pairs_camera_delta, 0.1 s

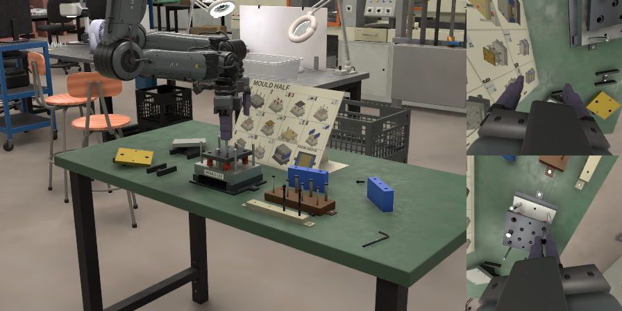R -20 -60 1787, 2 96 29, -22 29 -93, 11. L 3 -141 2043, 2 96 28, -90 14 -40, 80. Base. Camera 622, -2 -96 -29

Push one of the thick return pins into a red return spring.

R: position x=+0 y=+9 z=+3 grip=-4 | base forward=+0 left=+0 turn_left=+0.0
